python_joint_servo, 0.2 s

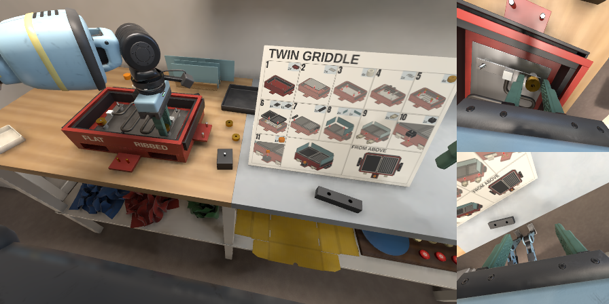R joints 141 68 -91 115 106 -104 -117, 426 -346 194, 0 0 -100, -25 -97 0, 80. L joints 133 44 -106 94 99 -83 145, 550 258 77, 0 1 -100, -99 -13 0, 33. Torso joints 383. Base. Head 10 50. Camera 199 13 431, 63 11 -77, 17 -98 0
right.servo_j([2.459, 1.191, -1.592, 2.011, 1.847, -1.810, -2.038])
right.gripper.move(0.080)
left.servo_j([2.316, 0.766, -1.857, 1.636, 1.731, -1.452, 2.537])
left.gripper.move(0.033)
torso.move(0.383)
base.move(0.000, 0.000, 0.000)
head.move(0.175, 0.876)

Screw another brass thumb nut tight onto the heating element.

left.servo_j([2.301, 0.771, -1.838, 1.637, 1.724, -1.457, 2.420])
left.gripper.move(0.024)
torso.move(0.384)
